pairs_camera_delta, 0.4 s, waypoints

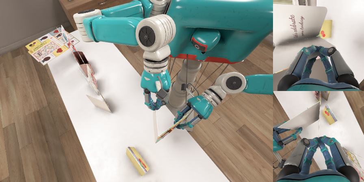R 59 45 425, 7 82 57, -73 -35 59, 0, tips 0 -5 123, 7 0 123, 0 6 123, -6 0 123. L 149 120 486, -70 68 23, -6 -38 92, 0, tips 0 6 123, 6 0 123, 0 -7 122, -6 0 122. Camera 683, -6 -49 -87

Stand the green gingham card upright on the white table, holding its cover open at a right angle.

R: position x=-9 y=+2 z=+0 rotation rx=-0.2 ry=-2.7 rz=-4.9 thumb thumb_x=+0 thumb_y=+20 thumb_z=-14 index index_x=-21 index_y=-2 index_z=-14 middle middle_x=+0 middle_y=-21 middle_z=-14 ring ring_x=+23 ring_y=+0 ring_z=-17 | L: position x=+11 y=+20 z=-10 rotation rx=+1.0 ry=+8.3 rz=+13.5 thumb thumb_x=+0 thumb_y=-18 thumb_z=-12 index index_x=-24 index_y=+0 index_z=-18 middle middle_x=+0 middle_y=+21 middle_z=-15 ring ring_x=+21 ring_y=+0 ring_z=-15
